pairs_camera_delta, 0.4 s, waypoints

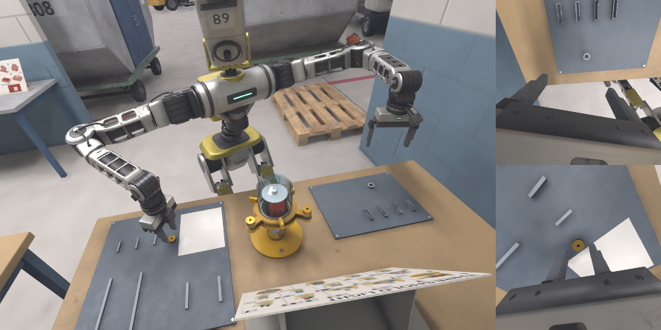R -255 218 778, 10 77 63, 30 -62 72, 39. L 470 -75 815, 10 77 63, -98 -2 17, 110. Base. Camera 676, -10 -77 -63

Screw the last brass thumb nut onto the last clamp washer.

R: position x=+2 y=+17 z=+14 rotation rx=-0.8 ry=-6.3 rz=-5.0 | L: position x=+1 y=+0 z=-1 rotation rx=+0.2 ry=+0.3 rz=+0.2 | base forward=+0 left=+0 turn_left=+0.0
